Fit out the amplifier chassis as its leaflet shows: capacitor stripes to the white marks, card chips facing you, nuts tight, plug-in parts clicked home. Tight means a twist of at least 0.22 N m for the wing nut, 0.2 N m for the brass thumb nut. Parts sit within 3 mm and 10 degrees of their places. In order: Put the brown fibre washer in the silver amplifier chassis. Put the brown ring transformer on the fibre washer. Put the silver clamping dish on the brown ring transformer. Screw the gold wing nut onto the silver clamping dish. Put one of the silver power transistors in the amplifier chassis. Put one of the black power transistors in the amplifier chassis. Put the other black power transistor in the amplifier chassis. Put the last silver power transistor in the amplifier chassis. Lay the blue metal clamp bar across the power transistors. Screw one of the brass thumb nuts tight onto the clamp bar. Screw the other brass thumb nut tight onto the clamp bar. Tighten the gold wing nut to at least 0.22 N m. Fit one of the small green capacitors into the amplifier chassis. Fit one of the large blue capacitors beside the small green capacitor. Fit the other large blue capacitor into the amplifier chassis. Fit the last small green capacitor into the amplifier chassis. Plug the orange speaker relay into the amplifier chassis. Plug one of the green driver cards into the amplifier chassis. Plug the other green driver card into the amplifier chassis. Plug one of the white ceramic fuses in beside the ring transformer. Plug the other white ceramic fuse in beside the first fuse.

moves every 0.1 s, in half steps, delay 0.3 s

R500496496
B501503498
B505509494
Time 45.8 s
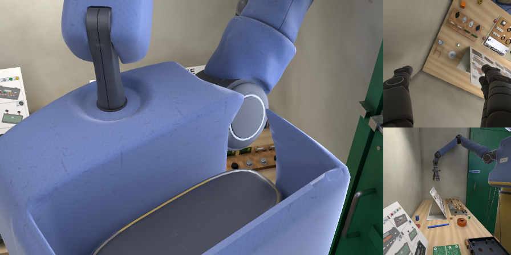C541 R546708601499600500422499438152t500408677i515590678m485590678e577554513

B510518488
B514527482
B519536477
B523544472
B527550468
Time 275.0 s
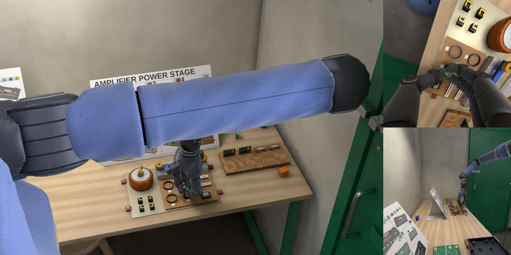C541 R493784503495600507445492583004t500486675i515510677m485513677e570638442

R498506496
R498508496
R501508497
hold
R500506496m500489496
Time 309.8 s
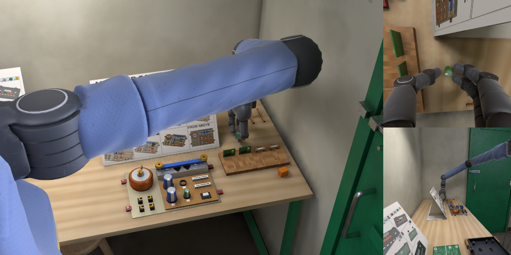C541 R539789577497600508480491598025t500475676i515523678m485523678e555646475

Rt500504500i500494500m500496500
Rt500504500i500495500m500496500
Rt500504500i500495500m500496500
Rt500504500i500497500m500496500
Rt500501500m500499500
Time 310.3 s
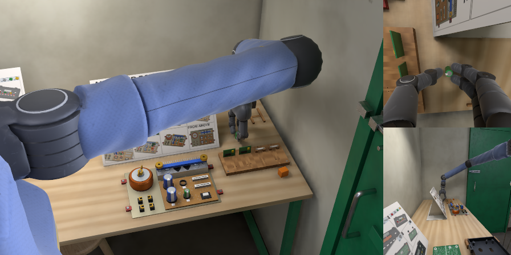C541 R539789577497600508481491598014t500481676i515516678m485518678e555646475

Rt500504498i500496498m500497498
R499494498t500508496i500492497m500494497
R499480498t500510496i500492497m500492497
R497462495
R486444483
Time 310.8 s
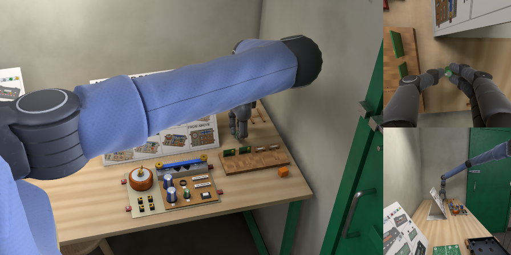C541 R539789577497600508481491598007t500484676i515512678m485515677e555646475

R473434467m500492497
R452438442500504500500
R432450418500508500500
R420466405497510499500
R416478400497508499500
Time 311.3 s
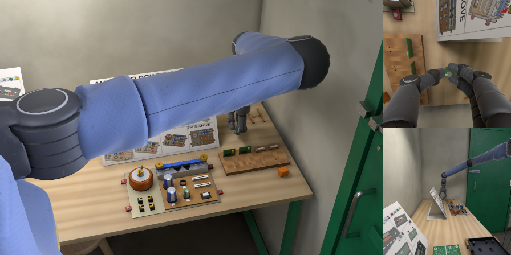C541 R536777573498600509481491598004t500486675i515510677m485514677e561643466

R413486400498508501500
R414490397499510503500
R414496394498510501500
R414502394498510501500
R413508400498508501500
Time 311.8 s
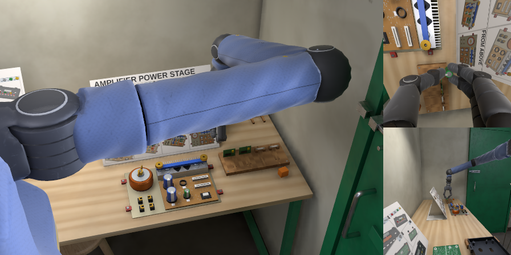C541 R515770548499600509489491599004t500486675i515510677m485514677e567641452

R418518406496508502500
R433530423496508502500
R451542440
R474544464
R490536485501500502500
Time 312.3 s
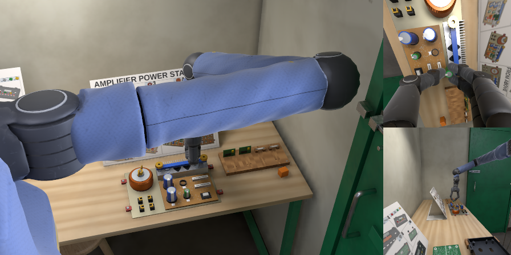C541 R494773523500600509498491600004t500486675i515510677m485514677e567641450

R498520496
hold
hold
hold
hold
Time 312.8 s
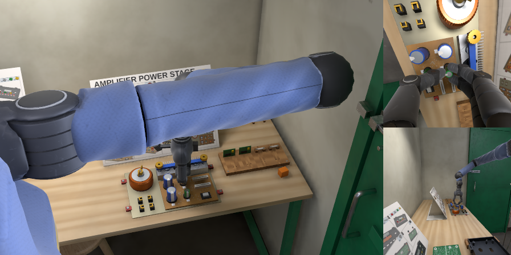C541 R490782517499600508499492600004t500486675i515510677m485514677e566643453

R497504499
R497512499
R497514499
R499512498502502499500
R499508498
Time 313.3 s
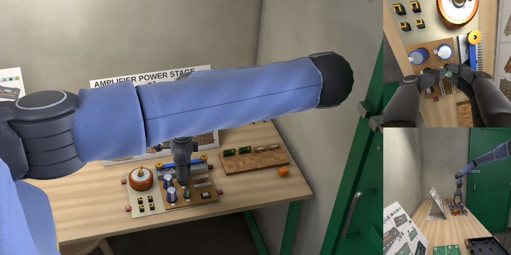C541 R489784517499600508499492600004t500486675i515510677m485514677e566643454

R499508498
hold
hold
hold
R499506498t500512495i500492497m500488496
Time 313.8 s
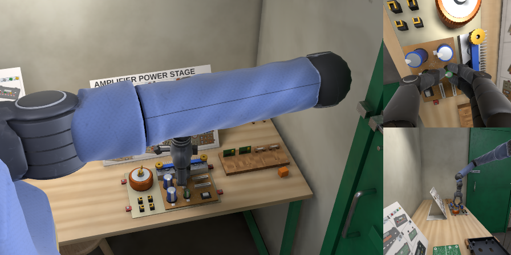C541 R489786517500600509500491600003t500486675i515510677m485514677e566644455

R499508498t500514494
R499512498m500487495
R499512498i500492497
hold
hold
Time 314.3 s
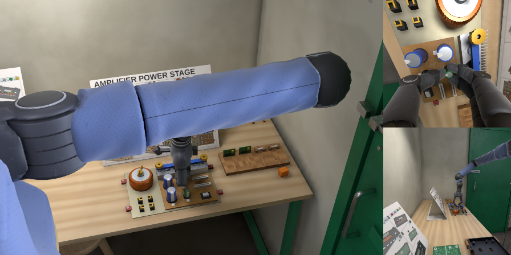C541 R489787517500600509500491600002t500487675i515509677m485514677e566644455

R499498498
R499492498
hold
hold
Rt500510496i500494497m500490496
R497494499500502500500t500503499i500498499m500497499
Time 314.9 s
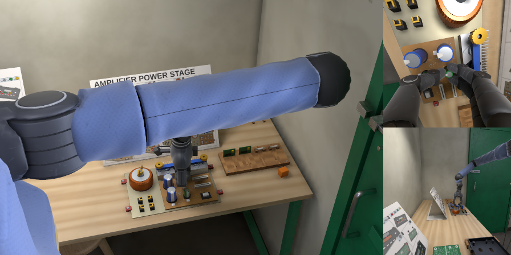C541 R489787517500600509500491600002t500487675i515509677m485514677e566644455

Rt500499500i500501500m500501500
R499492498t500498500i500502500m500502500
R499480498t500497500i500504500m500503500
R506468499500496500500t500497500i500504500m500504500
R533466502500492500500t500494500i500510500m500505500
R563470507502490499500t500495501i500508501
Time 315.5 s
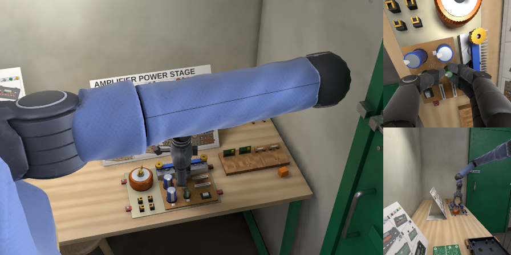C541 R489786517500600509501491600007t500484676i515511677m485516678e566644454

R594478510503488501500
R612484514503484501500
R623488517504482500500i500501500
R624490518504480500500t500499500e518484433
R625494516504482500500e514488442
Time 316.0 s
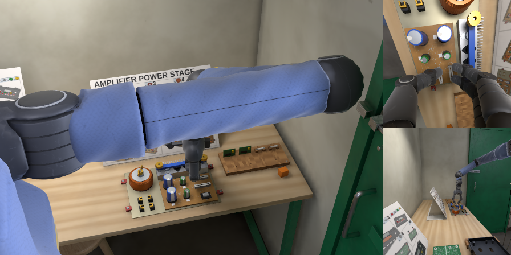C541 R505779519498600510493490599020t500478676i515520678m485521678e571639440

R625494516504482500500e512494450
R628494517504482500500
R628496517503482501500
R625498516503482501500
R619500517505482502500
